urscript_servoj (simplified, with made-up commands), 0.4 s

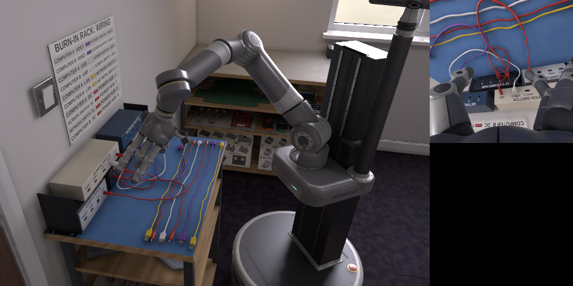R joints 60 47 90 100 -95 97 -31, 633 -68 127, 24 -22 -94, 75 66 4, 110, tips 0 -72 176, 30 125 157, 0 62 178, -30 124 157. Torso joints 534. Base. Camera 811 856 756, -34 -78 -52, -92 38 3
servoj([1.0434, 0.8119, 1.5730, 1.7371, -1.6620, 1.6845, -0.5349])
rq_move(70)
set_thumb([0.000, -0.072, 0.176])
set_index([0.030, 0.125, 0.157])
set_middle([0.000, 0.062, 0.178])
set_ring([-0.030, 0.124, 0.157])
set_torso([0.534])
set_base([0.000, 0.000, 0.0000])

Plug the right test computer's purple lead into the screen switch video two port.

servoj([1.1957, 0.8281, 1.6247, 1.7694, -1.6177, 1.7331, -0.4662])
rq_move(121)
set_thumb([0.000, -0.058, 0.176])
set_middle([0.000, 0.043, 0.173])
